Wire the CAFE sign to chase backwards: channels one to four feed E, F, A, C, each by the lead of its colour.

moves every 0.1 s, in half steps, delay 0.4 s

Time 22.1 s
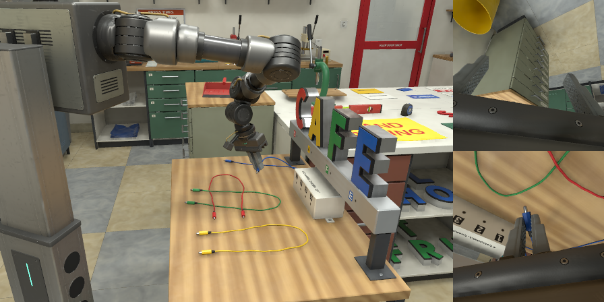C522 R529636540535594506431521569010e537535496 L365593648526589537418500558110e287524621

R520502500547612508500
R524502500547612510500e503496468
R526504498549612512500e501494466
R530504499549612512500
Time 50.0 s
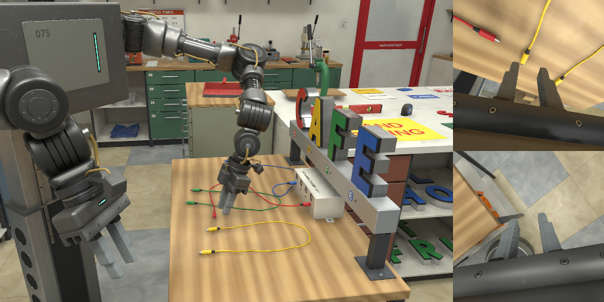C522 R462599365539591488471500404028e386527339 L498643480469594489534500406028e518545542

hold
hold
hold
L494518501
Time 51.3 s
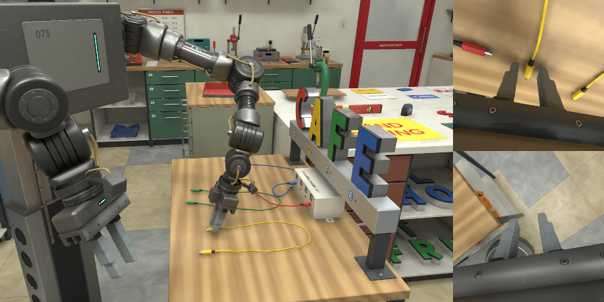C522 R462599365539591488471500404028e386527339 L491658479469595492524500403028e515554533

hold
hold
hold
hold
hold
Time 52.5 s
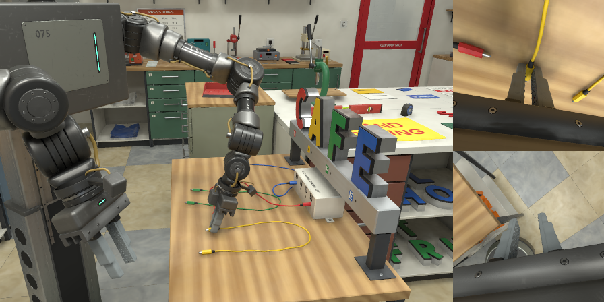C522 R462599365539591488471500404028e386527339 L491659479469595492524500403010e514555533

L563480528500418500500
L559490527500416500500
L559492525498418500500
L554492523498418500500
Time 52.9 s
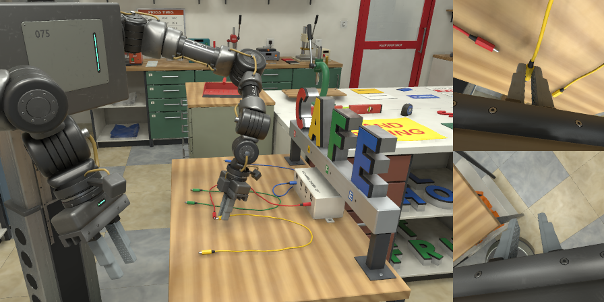C522 R462599365539591488471500404028e386527339 L500649483473595484551500414010e516550543

L552494523500418500500e489500551
L553494525500418500500e490498543
L553494525500418500500
L553494525500418500500
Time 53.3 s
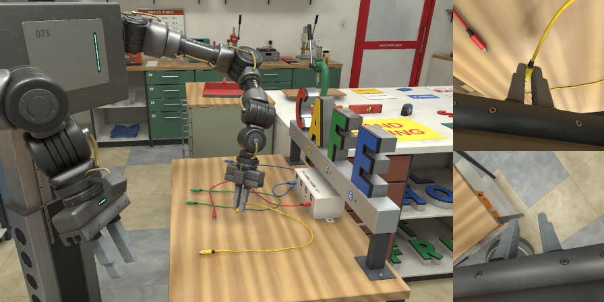C522 R462599365539591488471500404028e386527339 L512647488485595471589500455010e514549559

L553494525500418500500
L551494527500418500500
L551494529500418500500
L551494529500418500500e500500500
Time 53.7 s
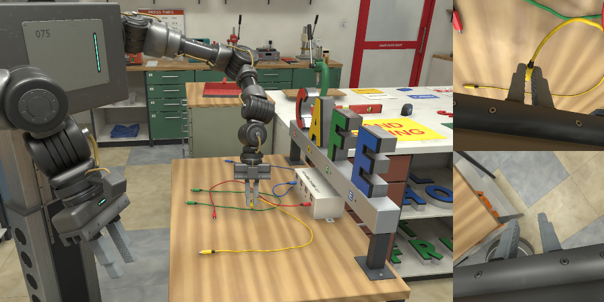C522 R462599365539591488471500404028e386527339 L522645493503595468600500509010e512550569

L553494531500418500500e503498492
L555494533500418500500e505498486
L555496535500418500500
L558498537500418500500
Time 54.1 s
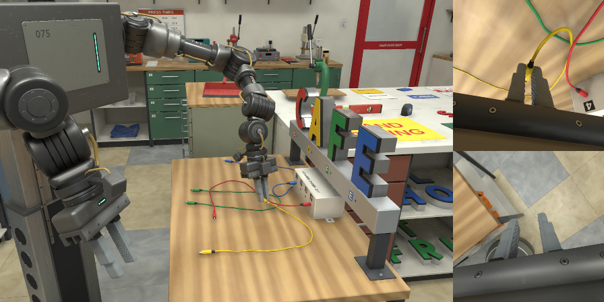C522 R462599365539591488471500404028e386527339 L531644499519595474580500560010e510551572

L562502539502418500500
L566514538502424500500
L565528534500434500500
L551538525500458498500
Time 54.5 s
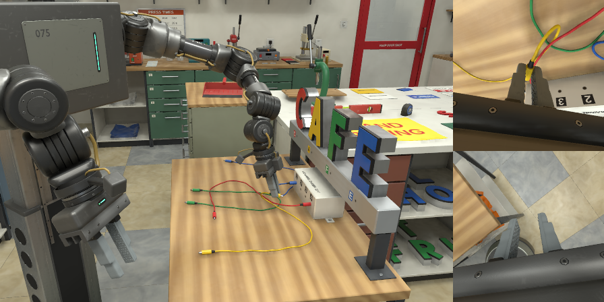C522 R462599365539591488471500404028e386527339 L542643506530595488537501593010e511551571

L534534515
L515522507
hold
hold
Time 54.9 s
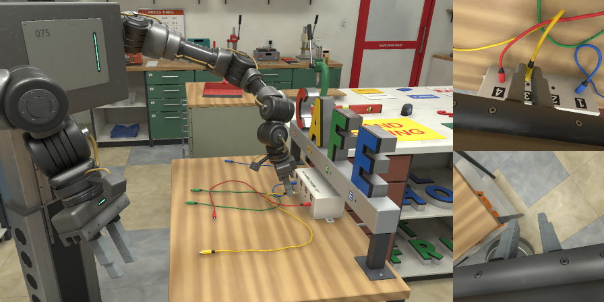C522 R462599365539591488471500404028e386527339 L554647514532595503489500599010e512554564

L498500498500500500500
hold
L500500500
hold
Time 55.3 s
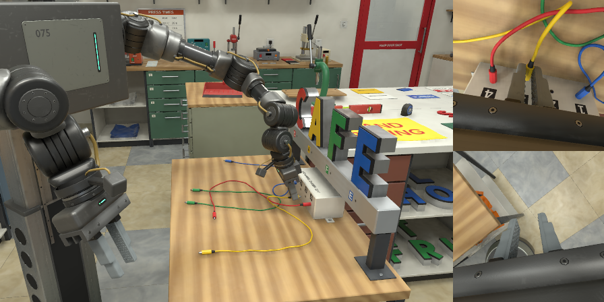C522 R462599365539591488471500404028e386527339 L557651515533594505486500599010e511556561

L506500501
L514500501500500502500
L520500500e507492485
L522500500
L522500502
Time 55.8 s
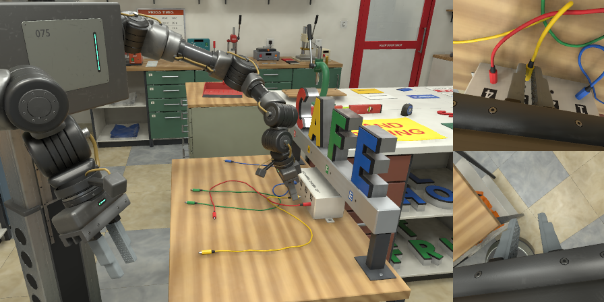C522 R462599365539591488471500404028e386527339 L557651515532594505485500599010e511556561

L522500504
L526498504
L530498501
L530498503
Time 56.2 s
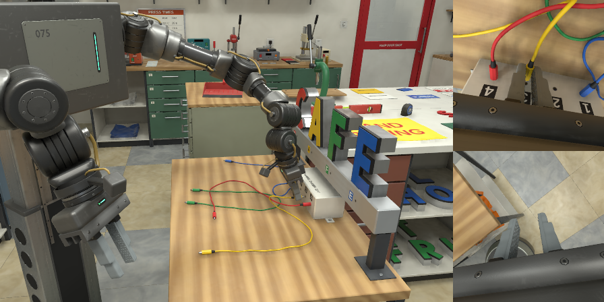C522 R462599365539591488471500404028e386527339 L561651515532595505485500599010e512555559

hold
hold
hold
L514500501
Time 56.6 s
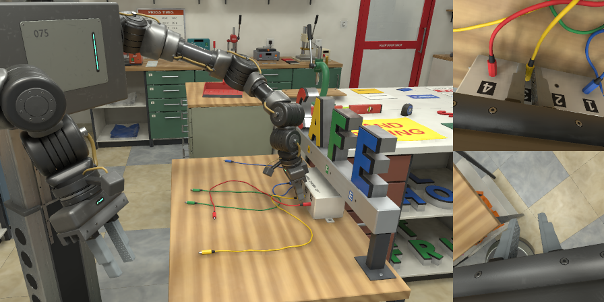C522 R461599365539591488471500404028e386527339 L563651516530595505486500599011e513555557

L506500499
L502500498
L498500498
hold
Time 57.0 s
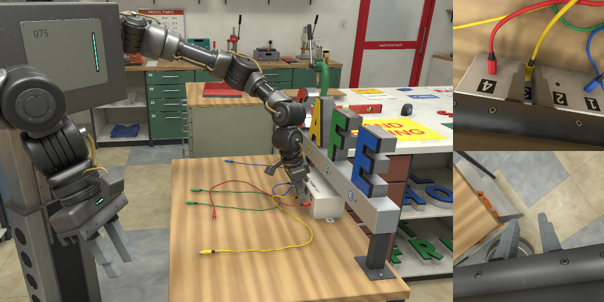C522 R461599365539591488471500404028e386527339 L563651516529596505486500599011e513555557

hold
L500498498
L502498498500500498518
hold
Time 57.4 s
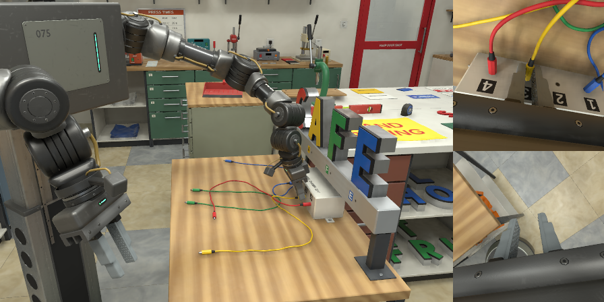C522 R462599365539591488471500404028e386527339 L563651516531595505485500599011e513555558

hold
L502500500
hold
hold
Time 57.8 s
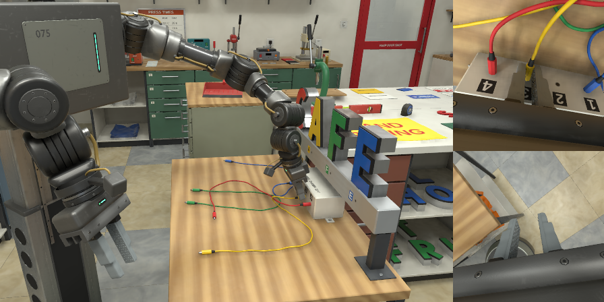C522 R462599365539591488471500404028e386527339 L563651516531595505485500599012e513555558

hold
L482480500500506500500
L464460501500514500500
L440448505500542500500
L423454511500568500500
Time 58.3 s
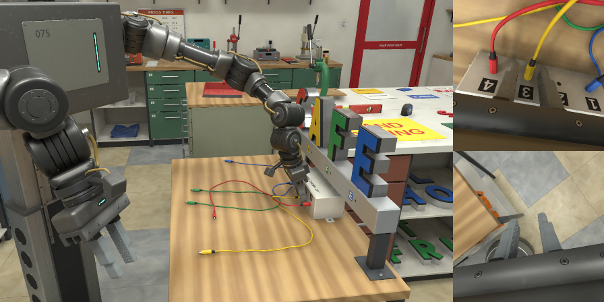C522 R462599365539591488471500404028e386527339 L564651516532595505485500599029e513555558

L415470518500588500500e479462598
L417484520500592500500
L423494519500594500500
L427500517500594502500
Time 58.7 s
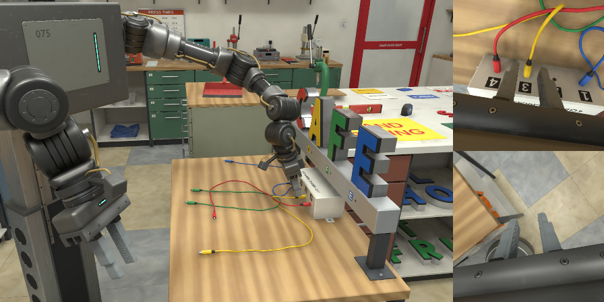C522 R462599365539591488471500404028e386527339 L558645515532595501497500600029e512552565

L431502516500594502500
L433500516498594500500
L433500518498592500500
L434502522500594500500e490482523
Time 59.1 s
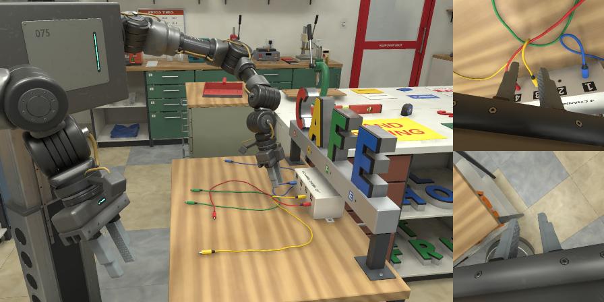C522 R462599365539591488471500404028e386527339 L542640518528595483554499584029e507546583

L434502522500594500500
L434502520500594500500
L434502522500594502500
L434500524500594500500
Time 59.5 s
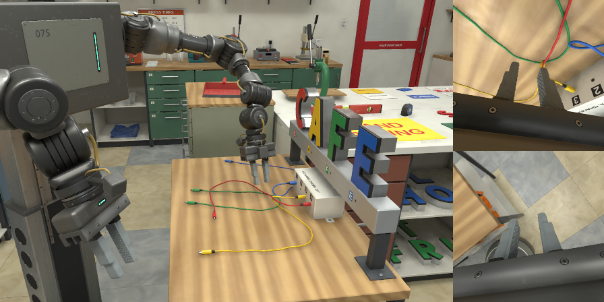C522 R462599365539591488471500404028e386527339 L528641521512595470593500536029e502543592

L434500526500592500500
L434500526500592500500e512494483
L432502528500592500500e516496476
L429502531500594500500
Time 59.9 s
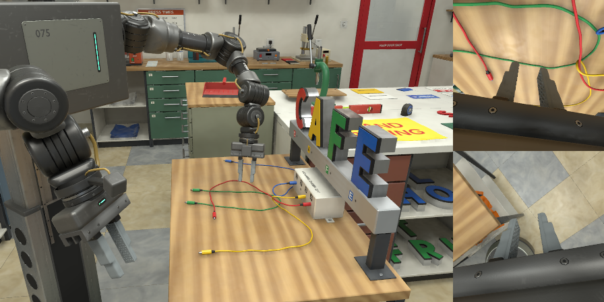C522 R462599365539591488471500404028e386527339 L515641525492595469597500474029e501541594

L423504533502594500500
L421504533502592500500
L417512536500584500500
L419520536500572502500
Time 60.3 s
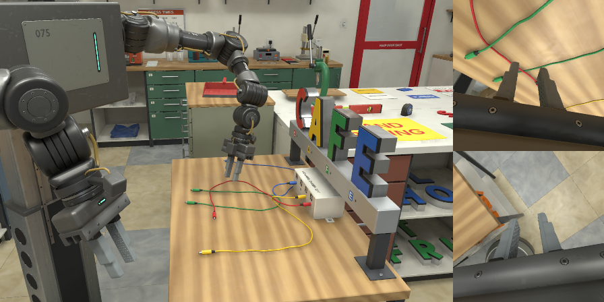C522 R462599365539591488471500404028e386527339 L502641530475595479563499423029e503540592

L436528526500544502500
L459528514500518500500
L480520506
hold
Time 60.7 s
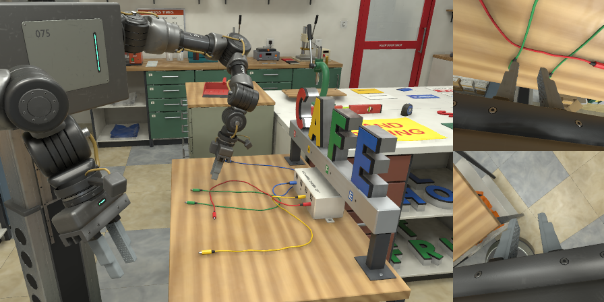C522 R462599365539591488471500404028e386527339 L487642536468595497507500400029e506541587

hold
hold
hold
L494518503500496500500
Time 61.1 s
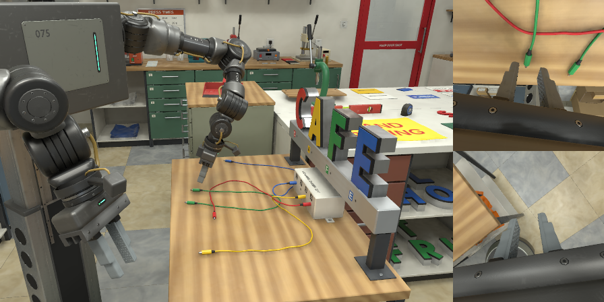C522 R462599365539591488471500404028e386527339 L477647539468595504487500401029e505546585

L486536505500494500500
L482548506502494500500e497526490
L484544503500494500500e499522486
L486536501e499518488
L490526501500498500500e497516494
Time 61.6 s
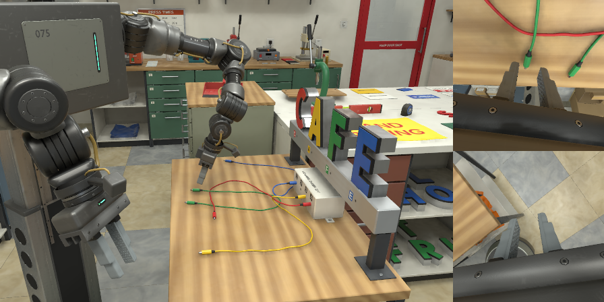C522 R462599365539591488471500404028e386527339 L476649539468595503489500401029e505546585

hold
L498504502
hold
L500500500500500500471
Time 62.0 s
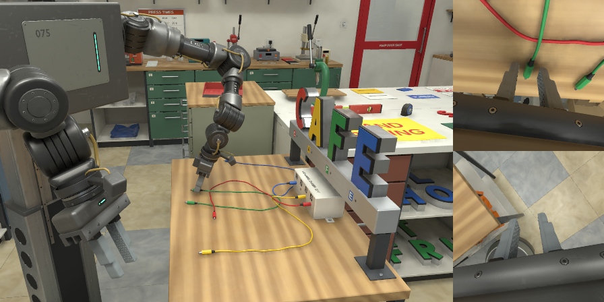C522 R462599365539591488471500404028e386527339 L473658540467595503492500400029e505551583

hold
hold
hold
hold
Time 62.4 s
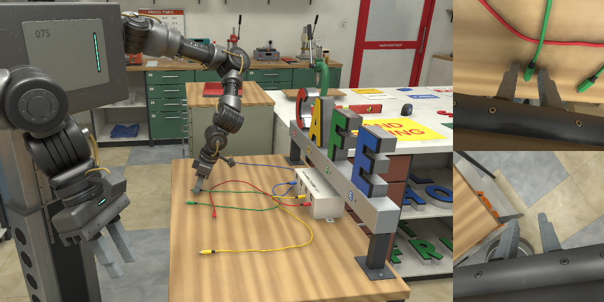C522 R462599365539591488471500404028e386527339 L473659540467595503492500400029e505552583

hold
hold
hold
L512478497500496500500
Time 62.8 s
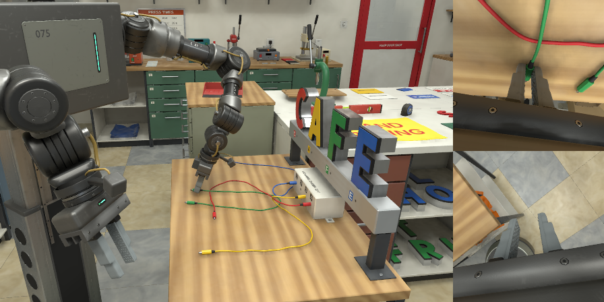C522 R462599365539591488471500404028e386527339 L473659540467595503492500400011e505552583

L527456491500486500500
L549446485500460500500
L564454480500434500500
L573468481500420500500
L572480479500416500500
L566488480498418500500
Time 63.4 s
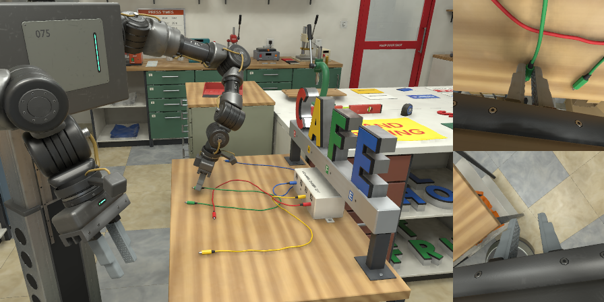C522 R462599365539591488471500404028e386527339 L475655539468595502495500400011e505549584

L562492480498418500500
L563492482500418500500
L559494485500418500500e488488521
L561494484500416498500
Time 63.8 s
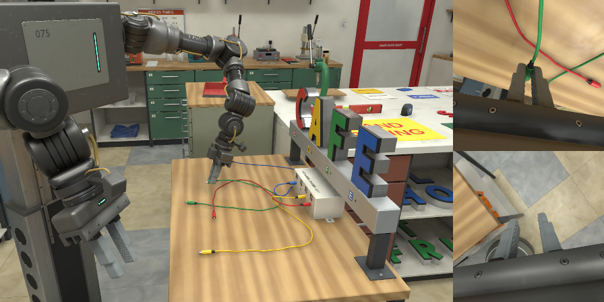C522 R462599365539591488471500404028e386527339 L489648536470595487543500410011e502543592

L559494485500416498500
L557494487500418500500
L557494489500416500500
L557496491500416500500
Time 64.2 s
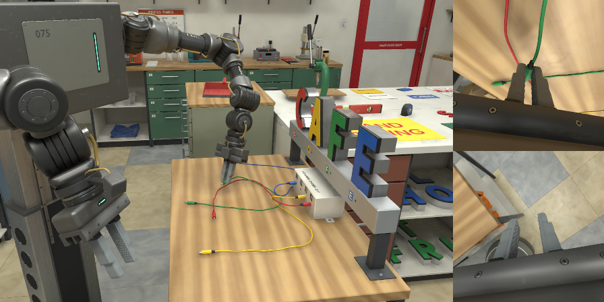C522 R462599365539591488471500404028e386527339 L501646533482594473584501446011e499542597

L557494489500418500500
L557494491500418500500
L559494491500418500500e512504483
L559494491500416498500e518508472
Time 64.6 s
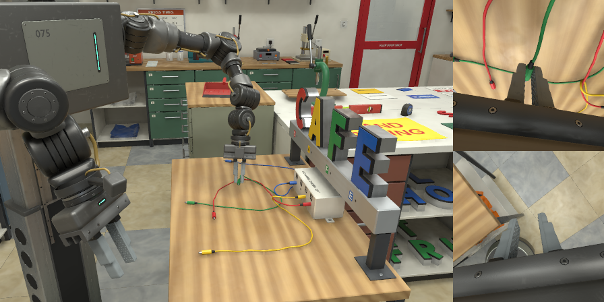C522 R462599365539591488471500404028e386527339 L512645531500595467600500499011e497541599

L559494491500416498500e521510466
L562496492500416500500e524512460
L564496492500418500500
L570498494500416500500
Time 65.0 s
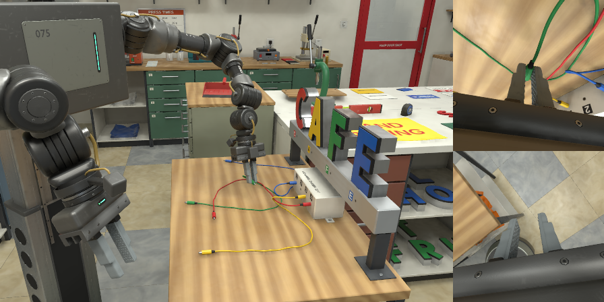C522 R462599365539591488471500404028e386527339 L524644529517595472585500553011e498543598

L572502493500418500500
L576516493500422500500
L574528493500432500500
L556536497500456500500
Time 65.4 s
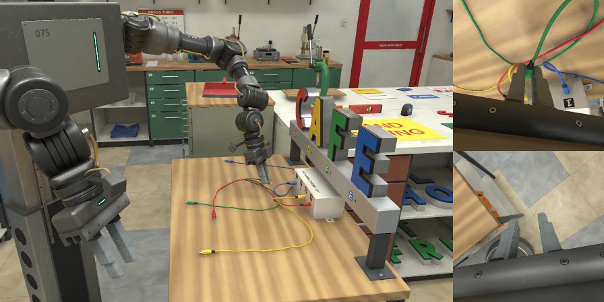C522 R462599365539591488471500404028e386527339 L536643528529594485544500590011e503545590

L534534499
L516522501
hold
hold
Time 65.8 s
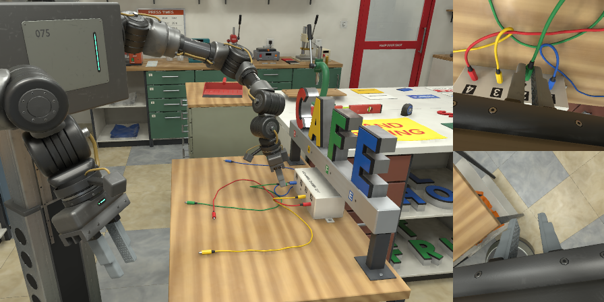C522 R462599365539591488471500404028e386527339 L551646527533595502493501600011e508550577

hold
L500500500
L506500499502500498500
L514500503503500494500
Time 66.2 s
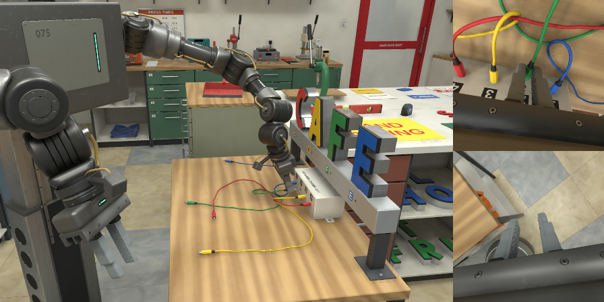C522 R462599365539591488471500404028e386527339 L555651527532594504485501599011e509553572

L520500502
L520500504502500496500
L520498502
L522498502e505494491
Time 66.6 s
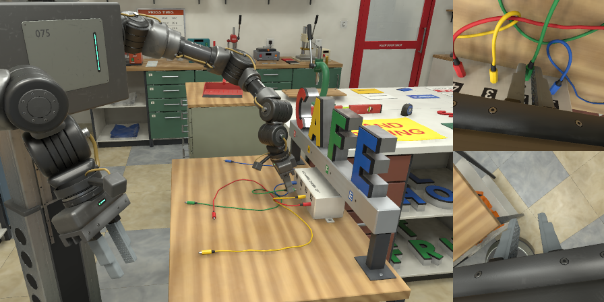C522 R462599365539591488471500404028e386527339 L556651527533594505485500599011e509553572

L524500502e507494487
L528500501
L530500501
hold
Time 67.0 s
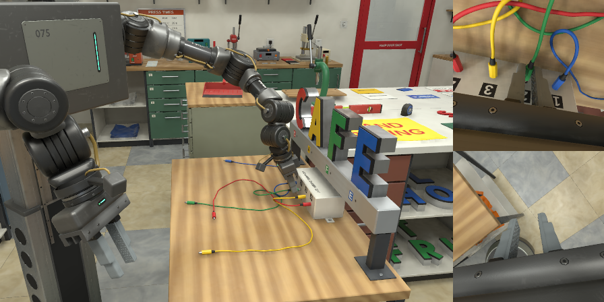C522 R462599365539591488471500404028e386527339 L559651528535593506485499599011e510554571

hold
hold
L514500501
L506500499
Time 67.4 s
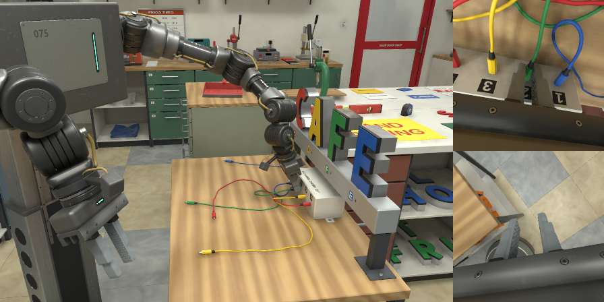C522 R461599365539591488471500404028e386527339 L561651528534594506486499599011e511553569

L500500498
L498500498
hold
hold
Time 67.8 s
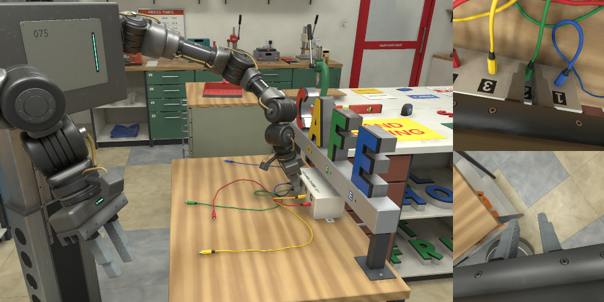C522 R461599365539591488471500404028e386527339 L561651528534594506486499599011e511553569

L500500498
L502500498500502500517
hold
hold
